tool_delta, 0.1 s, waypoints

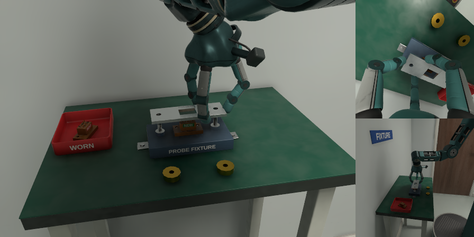R 55 254 500, -1 100 1, -99 -1 -14, 50, tips 0 -30 151, 30 17 152, -31 18 152. Base. Camera 326, -2 48 88, 100 4 0

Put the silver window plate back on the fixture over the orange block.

R499499507498499499486t500508497i477493492m522492492 B500500500
